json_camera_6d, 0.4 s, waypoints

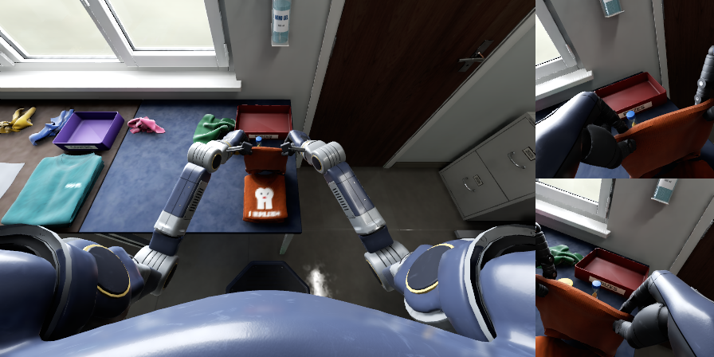R 62 -104 711, -39 29 87, 0 -95 31, 0, tips 16 36 124, 17 52 126, 6 45 63, -10 43 56, -22 42 51. L -68 -105 710, 39 29 87, 0 95 -31, 0, tips 16 -39 124, 16 -55 126, 7 -45 63, -10 -43 56, -22 -42 51. Base. Head 0 60. Camera 777, 0 -49 -87
{"right": {"position": [0.062, -0.104, 0.711], "rotation": [-0.921, -0.121, -0.370, -0.001, -0.949, 0.314], "gripper": 0.000, "thumb": [0.016, 0.036, 0.124], "index": [0.017, 0.052, 0.126], "middle": [0.006, 0.045, 0.063], "ring": [-0.010, 0.043, 0.056], "little": [-0.022, 0.042, 0.051]}, "left": {"position": [-0.068, -0.105, 0.710], "rotation": [0.922, -0.119, -0.369, -0.003, 0.950, -0.314], "gripper": 0.000, "thumb": [0.016, -0.039, 0.124], "index": [0.016, -0.055, 0.126], "middle": [0.007, -0.045, 0.063], "ring": [-0.010, -0.043, 0.056], "little": [-0.022, -0.042, 0.051]}, "base": [0.000, 0.000, 0.000], "head": [0.001, 1.051]}

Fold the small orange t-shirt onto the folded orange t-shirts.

{"right": {"position": [0.062, -0.065, 0.703], "rotation": [-0.921, -0.095, -0.379, -0.001, -0.970, 0.244], "gripper": 0.000, "thumb": [0.021, 0.078, 0.100], "index": [0.027, 0.008, 0.094], "middle": [0.006, 0.045, 0.063], "ring": [-0.010, 0.043, 0.056], "little": [-0.021, 0.041, 0.051]}, "left": {"position": [-0.067, -0.066, 0.702], "rotation": [0.922, -0.090, -0.378, -0.003, 0.971, -0.238], "gripper": 0.000, "thumb": [0.021, -0.079, 0.100], "index": [0.026, -0.013, 0.097], "middle": [0.007, -0.045, 0.063], "ring": [-0.010, -0.042, 0.056], "little": [-0.021, -0.041, 0.051]}, "base": [0.000, 0.000, 0.000], "head": [0.001, 1.050]}
